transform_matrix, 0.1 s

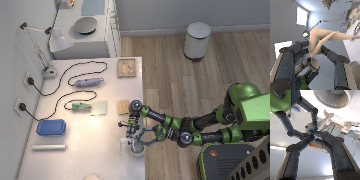R 15 690 909, -20 96 -19, -84 -27 -47, 0, tips 0 -9 145, 12 9 146, -12 6 146. L 20 745 902, -86 9 50, -49 12 -87, 24, tips 0 20 145, 12 -22 146, -12 -21 146. Camera -463 649 2061, 57 5 -82, 0 -100 -6
right matrix: 0.499 -0.842 -0.204 0.015 -0.066 -0.271 0.960 0.690 -0.864 -0.466 -0.191 0.909; gripper: 0.000; thumb: 0.000 -0.009 0.145; index: 0.012 0.009 0.146; middle: -0.012 0.006 0.146
left matrix: 0.137 -0.486 -0.863 0.020 0.989 0.117 0.091 0.745 0.057 -0.866 0.496 0.902; gripper: 0.024; thumb: 0.000 0.020 0.145; index: 0.012 -0.022 0.146; middle: -0.012 -0.021 0.146

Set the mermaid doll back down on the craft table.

right matrix: 0.500 -0.842 -0.203 0.011 -0.066 -0.271 0.960 0.689 -0.864 -0.466 -0.191 0.913; thumb: 0.000 -0.010 0.145; index: 0.012 0.008 0.146; middle: -0.012 0.007 0.145
left matrix: 0.138 -0.484 -0.864 0.020 0.989 0.117 0.092 0.745 0.057 -0.867 0.495 0.902; gripper: 0.009; thumb: 0.000 -0.001 0.136; index: 0.012 -0.004 0.140; middle: -0.012 -0.002 0.138
